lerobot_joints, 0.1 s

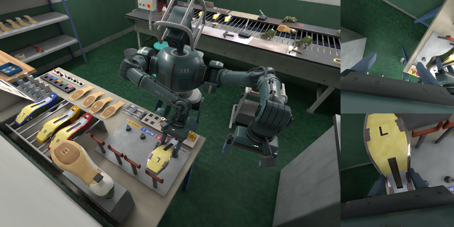R joints 114 -12 -107 72 90 -79 95, 506 121 975, 48 -9 -87, -20 -98 0, 63. L joints 133 38 -128 52 121 -104 6, 535 393 1126, 0 0 -100, 0 -100 0, 110. Torso joints 316. Base. Camera 881 250 1620, -65 -22 -72, -35 94 3
{"right_j1.pos": 114.4, "right_j2.pos": -12.2, "right_j3.pos": -106.9, "right_j4.pos": 71.9, "right_j5.pos": 90.5, "right_j6.pos": -78.8, "right_j7.pos": 94.7, "right_grip.pos": 58, "left_j1.pos": 132.6, "left_j2.pos": 38.0, "left_j3.pos": -127.8, "left_j4.pos": 51.6, "left_j5.pos": 120.6, "left_j6.pos": -103.6, "left_j7.pos": 6.3, "left_grip.pos": 100, "t1.pos": 315.6, "forward.pos": 0.0, "left.pos": 0.0, "turn_left.pos": 0.0}

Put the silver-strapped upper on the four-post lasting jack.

{"right_j1.pos": 112.7, "right_j2.pos": -12.4, "right_j3.pos": -108.3, "right_j4.pos": 73.2, "right_j5.pos": 88.7, "right_j6.pos": -77.3, "right_j7.pos": 96.8, "right_grip.pos": 47, "left_j1.pos": 132.8, "left_j2.pos": 38.2, "left_j3.pos": -127.8, "left_j4.pos": 52.2, "left_j5.pos": 120.6, "left_j6.pos": -103.5, "left_j7.pos": 6.6, "left_grip.pos": 100, "t1.pos": 317.0, "forward.pos": -0.2, "left.pos": -0.1, "turn_left.pos": 0.0}
